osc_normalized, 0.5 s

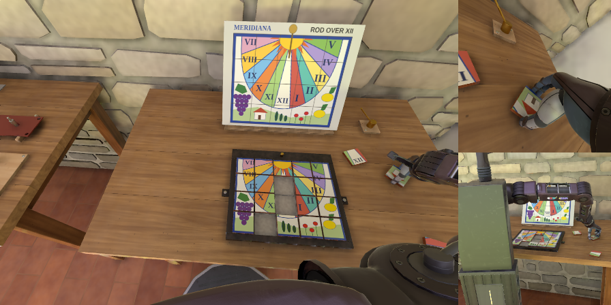R 322 -602 853, 0 -1 -100, 51 -86 1, 52, tips 13 6 105, 20 71 106, 5 71 105, -8 34 53, -17 33 48. Base. Camera 120 -17 1432, 55 -10 -83, -19 -98 0

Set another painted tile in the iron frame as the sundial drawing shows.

[0.013, 0.048, 0.250, 0.006, 0.016, 0.072, 0.08, -0.003, -0.020, 0.001, 0.001, 0.007, -0.001, 0.000, 0.000, 0.000, 0.001, -0.001, -0.013, -0.003, 0.000, -0.013, 0.000, 0.000, 0.000]
